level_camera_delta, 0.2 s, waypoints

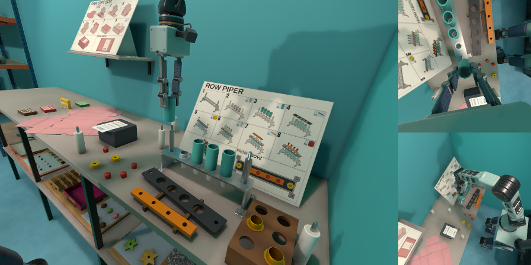R -77 119 520, 0 100 1, -56 1 -83, 34. Base. Camera 1165, 3 39 92, 100 -8 0

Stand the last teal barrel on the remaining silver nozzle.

R535517488500500500496 B500500500
